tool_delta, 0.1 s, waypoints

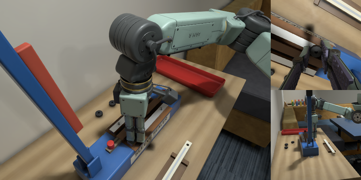R -2 368 288, 0 100 0, -19 0 -98, 24. Base. Camera 461, -1 63 77, 100 2 0

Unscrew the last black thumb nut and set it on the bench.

R500500500500500466492 B500500500
